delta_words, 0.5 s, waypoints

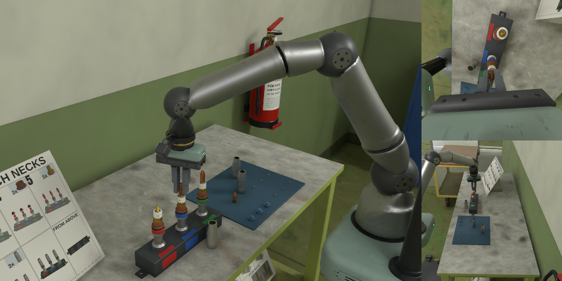R -61 531 861, 0 100 0, -95 0 31, 12. Base. Camera 1525, 1 42 91, 100 -2 0

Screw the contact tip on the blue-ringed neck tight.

R right 0 cw 34 close 12 B500500500
